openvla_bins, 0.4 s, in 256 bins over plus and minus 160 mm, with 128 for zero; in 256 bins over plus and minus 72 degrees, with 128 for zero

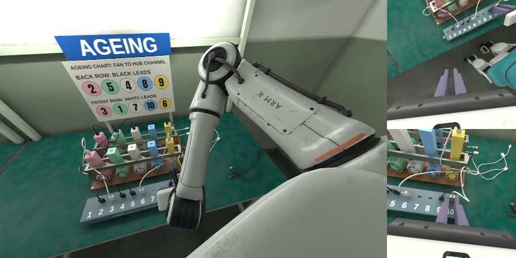R -57 218 514, -15 20 97, 97 -16 18, 16. L -384 178 143, 0 74 67, 100 3 -3, 14. Base. Head -31 42. Camera 568, 0 -74 -67

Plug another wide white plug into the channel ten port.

128 125 125 128 128 128 0 128 128 128 128 128 128 29 128 128 128 128 128
